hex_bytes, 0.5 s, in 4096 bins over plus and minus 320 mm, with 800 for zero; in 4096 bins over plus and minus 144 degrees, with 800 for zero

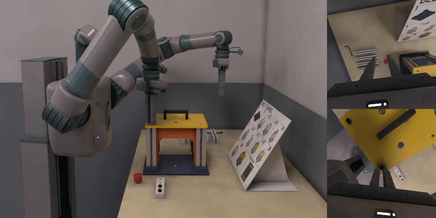R -49 360 1568, -1 100 1, 73 1 -68, 12. L 280 303 1923, 0 100 0, -1 0 -100, 42. Base. Camera 580, 0 20 98, 100 0 0

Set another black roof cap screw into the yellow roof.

800802803804803B5AFFF800800800800800800AC6800800800
